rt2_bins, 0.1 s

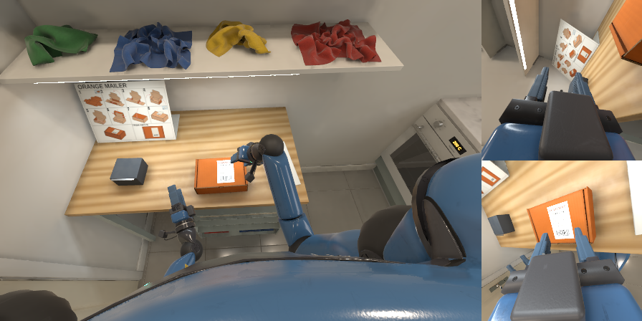R 499 -95 186, 38 36 -85, -15 -89 -44, 50. L 436 170 159, 98 18 12, 14 -9 -99, 50. Base. Camera 97 -14 854, 51 -11 -85, -21 -98 0

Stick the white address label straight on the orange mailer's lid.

1 128 128 128 128 128 128 120 128 128 128 128 128 128 119 128 128 128
